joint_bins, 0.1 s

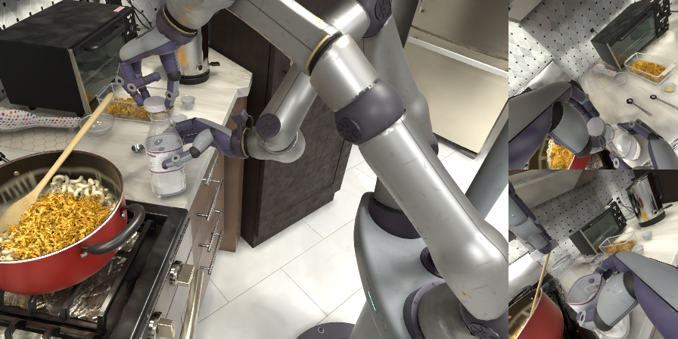R joints -31 33 114 62 -62 29, 592 -100 105, 87 35 -35, 38 -93 0, 56, tips 18 12 137, 26 85 138, 6 85 138, -15 84 134. L joints -44 56 30 -30 75 25, 600 -98 230, -1 0 -100, -96 27 1, 34, tips 16 -24 137, 24 -73 138, 6 -75 138, -11 -28 71. Camera 432 522 579, -3 -77 -64, -100 0 6

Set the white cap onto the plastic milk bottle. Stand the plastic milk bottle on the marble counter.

128 128 128 128 128 128 100 128 128 128 128 128 128 128 128 128 128 128 128 128 128 128 128 128 128 48 128 128 128 128 128 128 128 128 128 128 128 128
